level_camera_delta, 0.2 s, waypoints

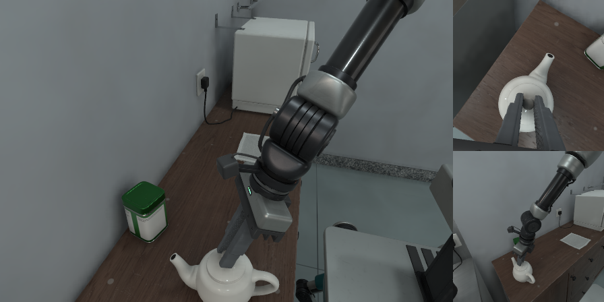R 13 440 323, -36 93 -5, -17 -1 99, 18. Camera 562, 2 55 83, 100 -3 0

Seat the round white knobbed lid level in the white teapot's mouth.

R500501500500500500513
